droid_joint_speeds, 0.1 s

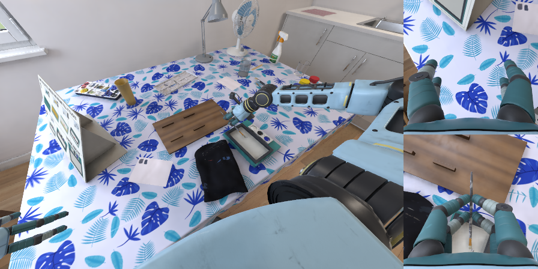R joints -23 101 1 112 96 -33 81, 484 -360 83, 46 26 -85, 50 -87 0, 0, tips 19 -7 130, 19 9 130, -19 8 130, -19 -8 131. L joints -2 147 -43 140 46 9 149, 351 361 122, 46 -21 -87, -42 -91 0, 112, tips 19 66 131, 19 -66 131, -19 -66 131, -19 66 131. Torso joints 622. Base. Head -26 52. Camera 120 -33 565, 55 -27 -79, -44 -90 0

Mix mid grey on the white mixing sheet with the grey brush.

[0.76, 0.03, -0.65, 0.13, 0.06, -0.08, 0.00, 1.00, 0.000, 0.000, 0.000, 0.000, 0.000, 0.000, 0.000, 0.000, 0.000, 0.000, 0.000, 0.000, 0.00, -0.01, 0.00, 0.00, 0.00, -0.01, 0.00, 0.00, 0.000, 0.000, 0.000, 0.000, 0.000, 0.000, 0.000, 0.000, 0.000, 0.000, 0.000, 0.000, 0.002, 0.000, 0.000, 0.00, 0.00, 0.00]
